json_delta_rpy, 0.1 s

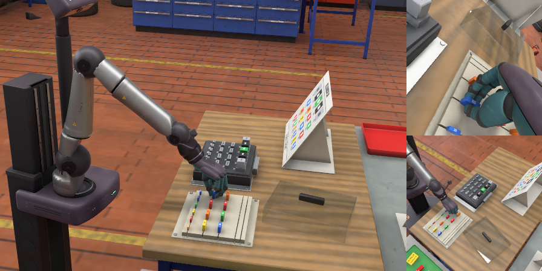R 523 118 32, 4 0 -100, 97 22 4, 4, tips 15 37 124, 24 56 125, 6 56 125, -10 40 65, -21 39 59. Base. Camera 1057 -1339 935, -34 85 -41, 92 38 3

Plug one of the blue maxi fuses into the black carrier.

{"arm": {"position": {"x": 0.0, "y": 0.0, "z": 2.7}, "grip": 0.00, "index": {"index_x": -0.5, "index_y": -1.1, "index_z": -0.8}, "middle": {"middle_x": -0.2, "middle_y": -1.0, "middle_z": -0.7}, "ring": {"ring_x": 0.0, "ring_y": 0.0, "ring_z": -1.3}, "little": {"little_x": -0.2, "little_y": -0.5, "little_z": -1.5}}}
